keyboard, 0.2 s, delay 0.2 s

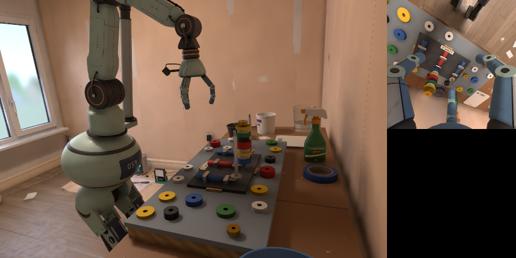R -7 135 901, 0 100 1, 39 -1 92, 106, tips 0 -64 147, 51 30 147, -51 30 147. Base. Camera 1196, -2 25 97, 100 8 0

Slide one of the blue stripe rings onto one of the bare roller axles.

> a3 f25 s37 x32 thumb 0 6 0 index -6 -4 0 middle 6 -4 0
